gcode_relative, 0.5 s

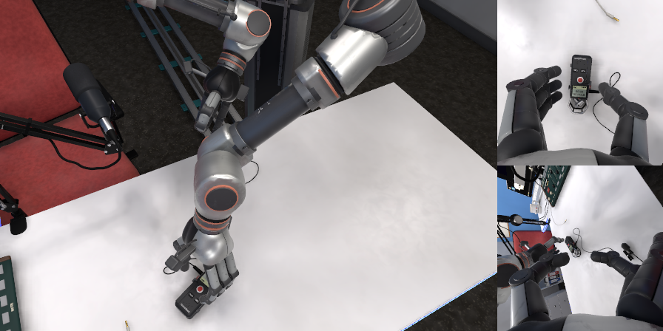R 512 44 186, 80 -12 -58, -59 -29 -75, 30, tips 0 -25 129, 23 103 129, 0 23 131, -23 103 129. L 772 163 88, 34 -9 -94, -30 -95 -2, 58, tips 0 38 145, 23 -37 147, 0 -37 146, -23 -37 146. Base. Camera 969 348 757, -57 -24 -79, -38 92 0

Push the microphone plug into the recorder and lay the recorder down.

T1 G91 G1 X0.0 Y0.0 Z0.0 A0.0 B0.0 C0.0 S29.6
T2 G91 G1 X-10.2 Y2.1 Z26.8 A0.0 B0.0 C0.0 S58.3
